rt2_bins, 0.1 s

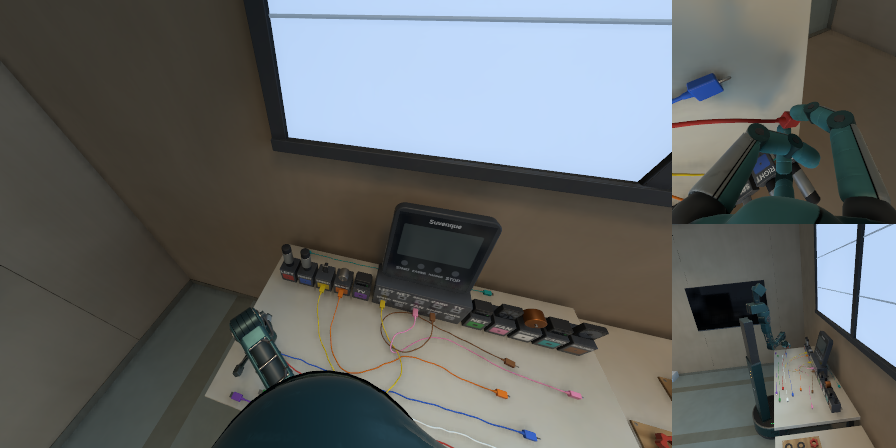R 424 204 71, 56 25 -79, 71 33 62, 25, tips 0 30 107, 15 9 150, -13 8 150. Base. Head -8 45. Camera 110 -12 848, 70 -10 -71, -14 -99 0

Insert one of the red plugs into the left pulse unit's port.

0 138 123 128 128 127 113 238 128 128 128 128 128 128 128 128 128 128 128 128 128 128
